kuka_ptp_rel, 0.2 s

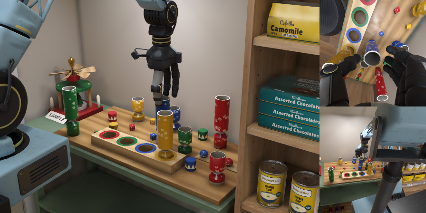R joints 6 32 3 107 -1 39 -18, 704 -42 213, 3 1 -100, 96 26 3, 66, tips 0 -45 176, 30 43 178, 0 43 178, -30 43 178. Torso joints 548. Camera -440 -733 717, 79 48 -38, 52 -85 -1

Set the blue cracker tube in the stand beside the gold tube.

PTP_REL {A1 -0.08, A2 0.90, A3 -0.04, A4 0.30, A5 -0.06, A6 -1.20, A7 0.09}
GRIP(44.1)
SET_thumb({thumb_x 0.0, thumb_y 7.3, thumb_z 0.1})
SET_index({index_x 0.0, index_y -7.6, index_z 0.0})
SET_middle({middle_x 0.0, middle_y -7.5, middle_z 0.1})
SET_ring({ring_x 0.0, ring_y -7.5, ring_z 0.0})
